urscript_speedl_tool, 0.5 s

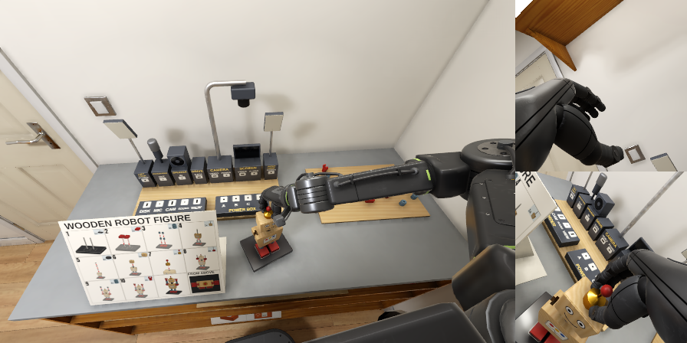R 32 517 307, -10 99 -7, -57 0 82, 16, tips 8 25 104, 20 54 106, 6 54 105, -8 34 48, -18 33 44. L -441 169 242, 1 59 80, 26 77 -58, 50, tips 13 -8 104, 17 -71 106, 3 -70 105, -11 -71 102, -23 -72 92. Base. Head -12 48. Camera 1599, 0 74 67, 100 0 0

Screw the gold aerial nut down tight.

speedl(in_tool([0.000, 0.000, -0.001, -0.08, -0.01, 0.60]), a=5) # right
rq_move(250) # right
set_thumb([0.005, -0.001, 0.001]) # right
set_index([0.000, 0.000, 0.000]) # right
set_middle([0.000, 0.000, 0.000]) # right
set_ring([0.000, 0.002, -0.001]) # right
set_little([-0.001, 0.002, -0.002]) # right
speedl(in_tool([0.000, 0.000, 0.000, 0.00, 0.00, 0.00]), a=5) # left
rq_move(98) # left
set_thumb([0.000, 0.000, 0.000]) # left
set_index([0.000, 0.000, 0.000]) # left
set_middle([0.000, 0.000, 0.000]) # left
set_ring([0.000, 0.000, 0.000]) # left
set_little([0.000, 0.000, 0.000]) # left
set_base([0.000, 0.000, 0.000])
set_head([0.00, 0.00])
